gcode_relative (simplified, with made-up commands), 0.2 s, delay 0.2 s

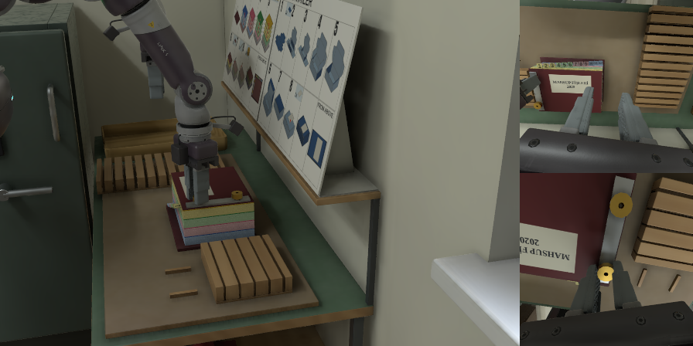R 506 -136 886, -1 0 -100, 38 -92 0, 21. L 454 74 1056, 0 0 -100, 13 99 0, 36. Base. Camera 374 -1288 1391, 21 91 -37, 97 -23 -2

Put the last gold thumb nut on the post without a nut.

T1 G91 G1 X0.3 Y0.5 Z-0.2 A0.0 B0.0 C0.0 S30.8
T2 G91 G1 X0.5 Y0.4 Z-0.3
